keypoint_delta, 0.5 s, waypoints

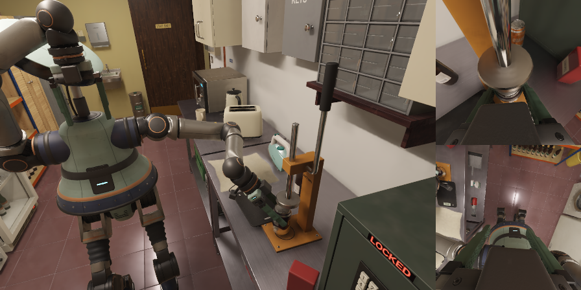R -345 216 581, 0 100 0, -94 0 -35, 80. L 175 584 576, 67 72 -18, -25 -2 -97, 56. Camera 668, -3 48 88, 100 6 0

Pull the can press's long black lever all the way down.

R500500500 L511509497495499476507500522
